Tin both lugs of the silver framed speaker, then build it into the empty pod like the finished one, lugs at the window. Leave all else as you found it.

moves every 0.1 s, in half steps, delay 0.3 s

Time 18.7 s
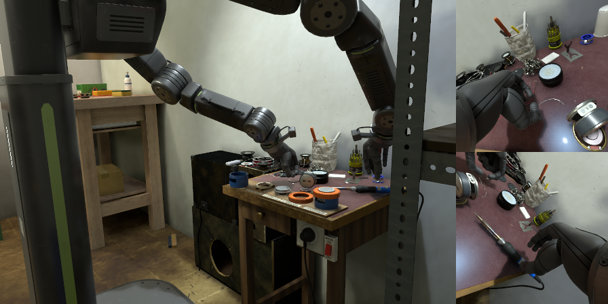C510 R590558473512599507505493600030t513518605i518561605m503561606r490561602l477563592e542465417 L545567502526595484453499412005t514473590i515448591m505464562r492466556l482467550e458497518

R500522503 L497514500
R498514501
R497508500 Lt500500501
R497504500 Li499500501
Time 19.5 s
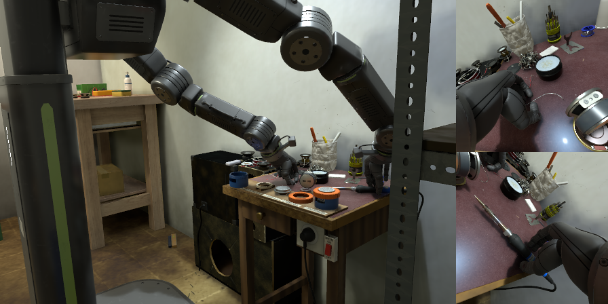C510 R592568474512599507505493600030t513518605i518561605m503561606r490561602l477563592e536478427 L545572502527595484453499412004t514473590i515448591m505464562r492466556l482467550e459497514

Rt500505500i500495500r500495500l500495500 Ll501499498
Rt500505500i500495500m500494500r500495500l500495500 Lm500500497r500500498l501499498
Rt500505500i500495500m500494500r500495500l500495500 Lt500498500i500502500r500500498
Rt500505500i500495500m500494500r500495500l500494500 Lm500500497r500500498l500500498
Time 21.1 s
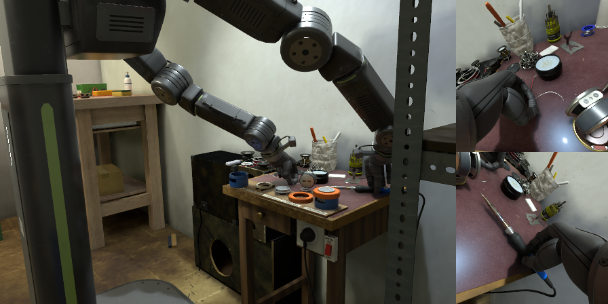C510 R592568474513599507505493600010t514527604i518551606m504549606r489545603l476545592e536479427 L545573502527595484453499412000t515465588i516456589m505462553r492465547l482465543e459497514

hold
R497496500 L498498501
R497494500 L498494501
R500488500 L498488501
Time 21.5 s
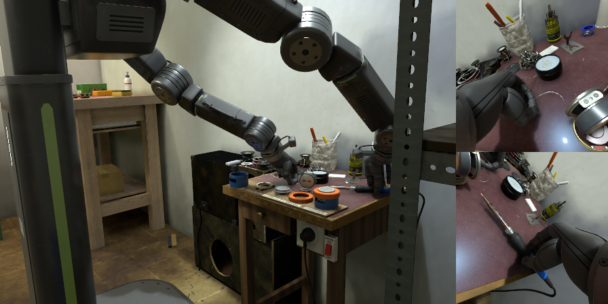C510 R592568474513599507505493600010t514526605i518551606m504549606r490545602l476545592e536479427 L545573502527595484453499412000t515465588i516456589m505462553r491464547l482465543e459497514

R500480500499500498500 L497480500503500497500t500496499
R499468498499500493500 L499470498509504495500
R497454500498500486500 L500460500515510490500
R497458497 L500466500513510491500i501504499
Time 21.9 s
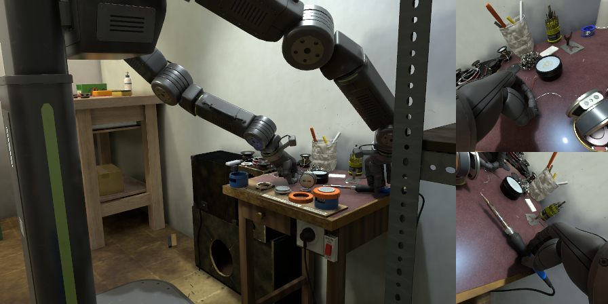C510 R592568474512599507505493600010t514526605i518550606m504549606r490545603l476545592e536478426 L545572502526595484453499412000t515465589i516456590m505462553r491464547l482465543e459498514

L500480500
R497490500
L498498501502500499500t500495498
Rt499519493m500495498 Lt500499500i500501500m500500501
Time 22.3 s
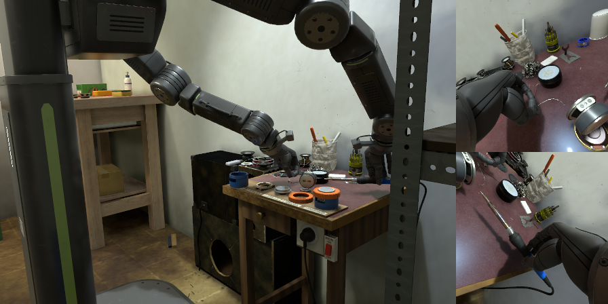C510 R593561474519598506504493600010t514526605i518550606m504549606r490545602l476545592e541469419 L545566502530595490449507414000t515465589i516456590m505462553r491464547l482465543e457498518

Lm500501502r500501501l500500501
Lt500499499m500501503r500501502l500501502
Li500501499m500501503r500501502
Lr500500502l501501502
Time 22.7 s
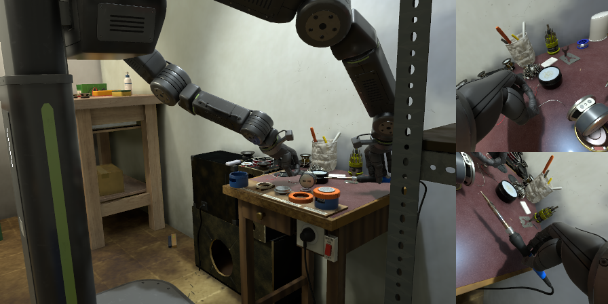C510 R593561474519598506504494600010t513526605i518550606m504549606r490545603l476545592e541468419 L546566502531595491449508414000t515465590i516456591m505462553r491464547l482465543e457498518

hold
L497500500498500501500t500501500i499500500m500500502r500500502
L497504500496498501500t500505500i499496500m500500504r500500502l501501502
L498508501494496502500t500507501i499493501m500500502r500499503l500502503
L497512503493494504500m500500502r500500502l500501502
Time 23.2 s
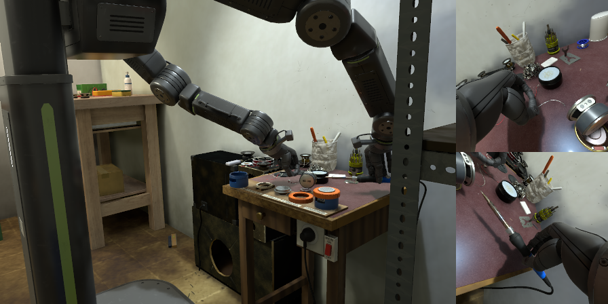C510 R593561474518598506504494600010t513527605i518550606m504549606r490545603l476545592e541468419 L546566502531595491449508414000t515465590i516455591m505463556r491465550l482467546e457498518

L497514503491494505500t500504500m500500502r500500502l500500502
L496514501491496505500t500502500i500499500
L497514500493496504500m500500502
L497514500494496502500r500501501l500499501
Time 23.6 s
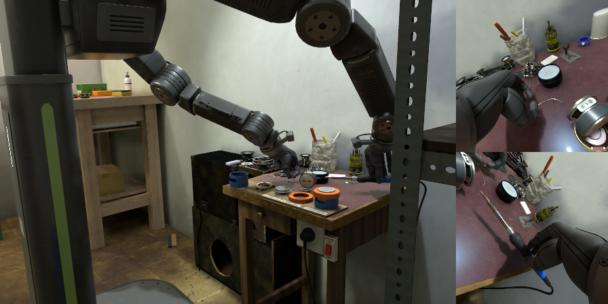C510 R593561474518598506504494600010t513527605i518550606m504549606r490545603l476545592e541468419 L546567502530595488450505413002t515471591i515449592m505463559r491465553l482468548e458498517

L497514500
L498512501
Rt498519493 L498510501498500501500r500501501
L497506500
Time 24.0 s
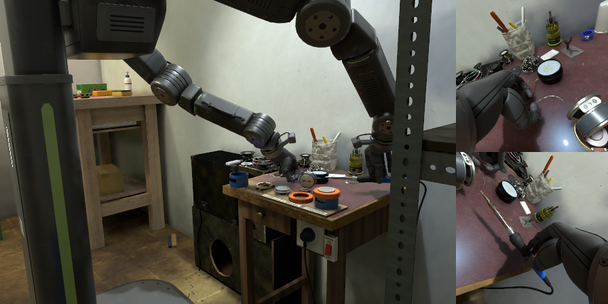C510 R593561474519598506504494600010t513527605i518550606m504549606r490545603l476545592e541468419 L545570502527595485453500412004t514473591i515448592m505463562r491465554l482468550e458498515

hold
hold
Lt500498500i500503500
Lt500496500i500505500
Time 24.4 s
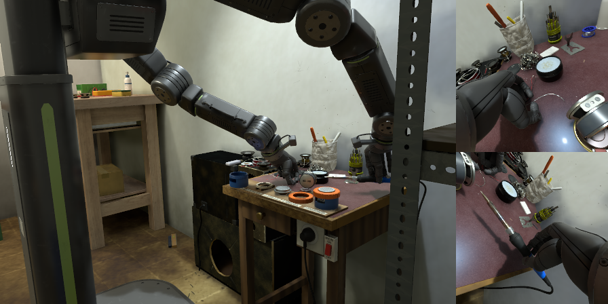C510 R593561474519598506504494600010t513527605i518550606m504549606r490545603l476545592e541468419 L545572502527595484453498412004t515473590i515448592m505463562r491466556l482467550e459498514

hold
Lt500497500i501504500
Lt500497501i501504501
Li500504501
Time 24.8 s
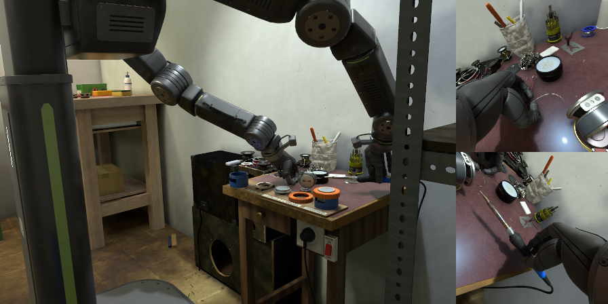C510 R593561474519598506504494600010t513527605i518550606m504549606r490545603l476545592e541468419 L545572502527595484453498412001t515471590i515451591m505463562r491467556l482467550e459498514

Lt500497500i500504500
Lt499497500i500504499
Lt500496500i501504499
Lt499500500i500501500
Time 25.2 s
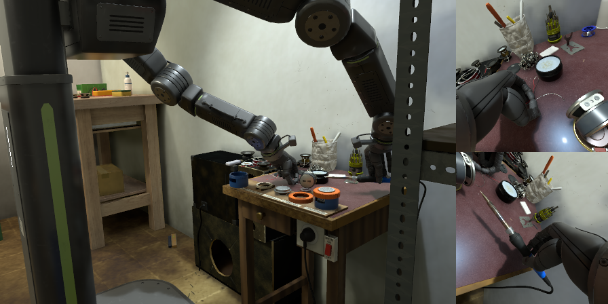C510 R593561474519598506504493600010t513527605i518550606m504549606r490545603l476545592e541468419 L545572502527595484453498412000t515468590i516456592m505463562r491467556l482467550e459498514

Lt500498498i501503498r500500499l500500499
Lt500495497i501506496m500500497r500500497l501500498
Lt500494497
Lr500500497l501500498
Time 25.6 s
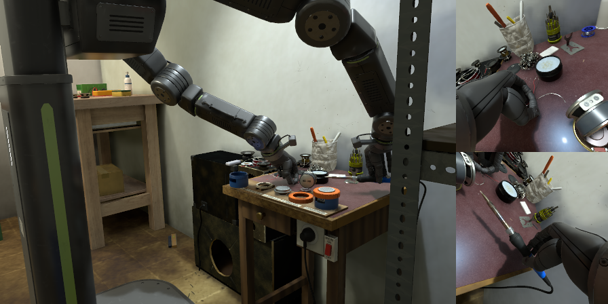C510 R593561474519598506504493600010t513527605i518550606m504549606r490545603l476545592e541468419 L545572502527595484453498412000t515467590i516458592m505463562r491467556l482467550e459498514

Lm500500497l501500498
Lr500500498
Lm500500497r500500498l500500498
hold
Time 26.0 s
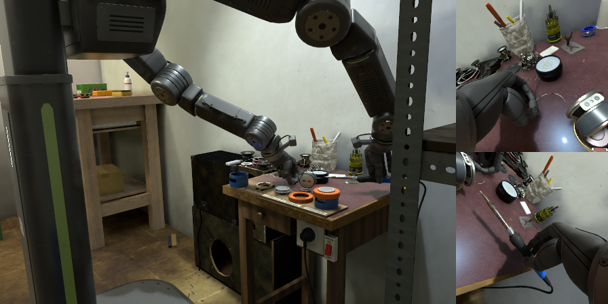C510 R593561474519598506504494600010t513527605i518550606m504549606r490545603l476545592e541468419 L545572502527595484453498412000t515467590i517458591m505463559r492467552l482467548e459498514

Lm500500498r500500498l500500498
Rr500496498 L497496503
L498492501m500500498r500499498l500499498
R497494500 L498482501502502499500
R497488500499500496500 L499474498505504496500t500496498i500504497m500499499
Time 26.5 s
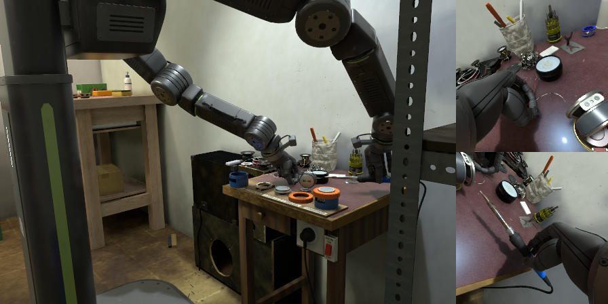C510 R593561474519598506504493600010t513527605i518550606m504549606r490545603l476545592e541468419 L545572502527595484453498412000t515467590i517458591m505463555r492467550l482467545e459498514

R497476500499500490500 L500464500513508491500t500498499i500503499m500499500r500498500l500499500
R496464501498500486500 L500456500522512486500m500500502r500499501l500500501
R494446500497500479500 L504446499534518481500l500500502
R494434500496500474500 L506442500540524476500t500497498i500503498m500500502r500500501e498494528
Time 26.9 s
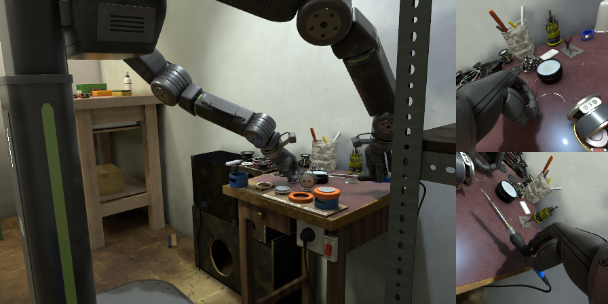C510 R593560474520598505504494600010t512527605i518550606m504549606r489544602l476545592e541467418 L545570502527595485452500412000t515466590i516458591m505463553r492466548l482466543e458498516

R492430499496502471500 L507440499546528473500t500496498e496496525
R485432498495506470500 L506442498547528472500e489504521
R472442495493514471500 L503450492546528473500t501495498m500500499l501500499e484512509
R458450492492524470500 L499460487544526472500i501504497e477518499
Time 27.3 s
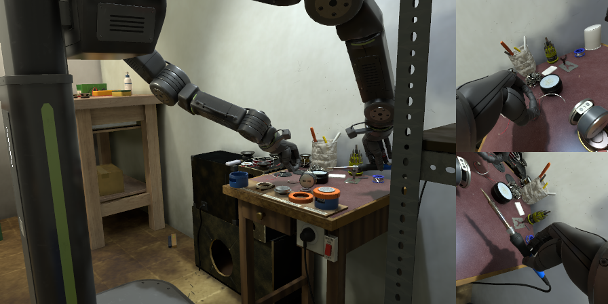C510 R593551474532595504504495600010t512527605i518550606m504549606r489544602l476545592e543460411 L547561502537593500444523420000t515467590i516459592m505463555r492465549l482466545e457498520

R441462488491532471500m500493497r501498499e493490461 L497470481543526473500e475524487
R431470486491540471500e490514464 L495480476541526474500m500500501e472528477
R429476483489542472500e490530474 L495488473540524476500e478524474
R432476483490542474500 L492492473538522477500l500500501e480520475
